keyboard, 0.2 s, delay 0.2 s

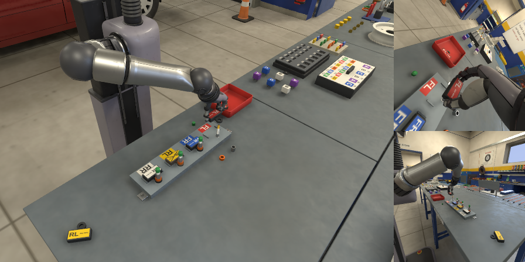R 81 568 708, 0 100 0, 67 0 74, 52, tips 13 6 105, 20 70 105, 6 70 105, -9 36 47. Base. Camera 1524, 3 68 74, 100 -4 0

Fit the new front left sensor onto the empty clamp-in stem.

> d1 f5 w1 k1 l1 x15
